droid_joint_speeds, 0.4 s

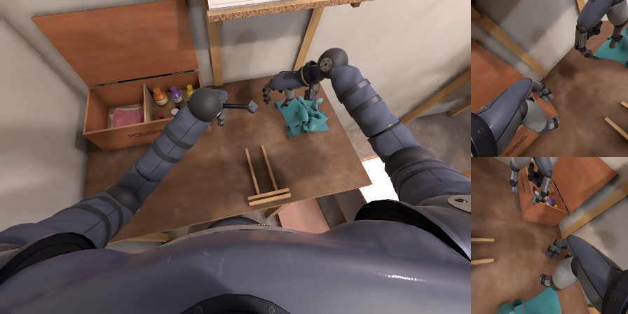R joints 32 37 -31 91 69 -69 -36, 554 -194 141, 1 4 -100, 51 86 4, 40, tips 15 19 125, 24 74 125, 7 74 125, -10 40 66, -22 39 59. L joints 27 9 -47 110 1 -92 42, 497 0 165, 4 -1 -100, -99 13 -4, 40, tips 15 -19 124, 23 -74 126, 6 -75 125, -10 -40 66, -21 -39 59. Torso joints 804. Base. Head -6 66. Camera 110 -5 692, 41 -4 -91, -10 -100 0

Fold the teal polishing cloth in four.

[0.00, 0.00, 0.00, 0.00, 0.00, 0.00, -0.01, 0.58, 0.000, 0.000, 0.000, 0.000, 0.000, 0.000, 0.000, 0.000, 0.000, 0.000, 0.000, 0.000, 0.000, 0.000, 0.000, 0.00, 0.00, 0.00, 0.00, 0.00, 0.00, 0.00, 0.58, 0.000, 0.000, 0.000, 0.000, 0.000, 0.000, 0.000, 0.000, 0.000, 0.000, 0.000, 0.000, 0.000, 0.000, 0.000, 0.000, 0.000, 0.000, -0.533, 0.00, 0.00]
